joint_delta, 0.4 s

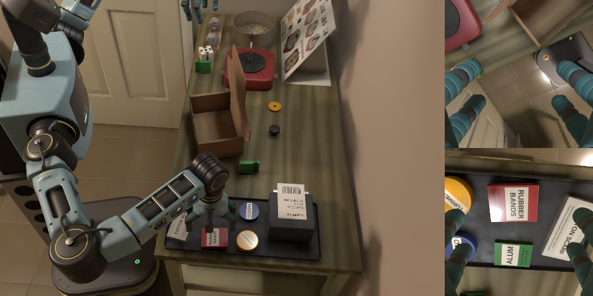R joints 100 79 -95 110 -87 94 41, 426 -367 106, 0 0 -100, -98 18 0, 94, tips 19 -55 131, 19 56 131, -19 56 131, -19 -56 131. L joints 139 29 -112 69 -50 104 -92, 492 175 373, 4 -9 -99, -65 -76 4, 65, tips 19 41 131, 19 -41 131, -19 -41 131, -19 41 131. Torso joints 645. Base. Camera 361 -872 1040, 11 62 -78, 98 -18 0

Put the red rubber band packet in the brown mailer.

R410482459481442383501486t500508500i500493500m500493500r500506500 L500501500501500500500501t500500500i500500500m500500500r500500500 B500500500
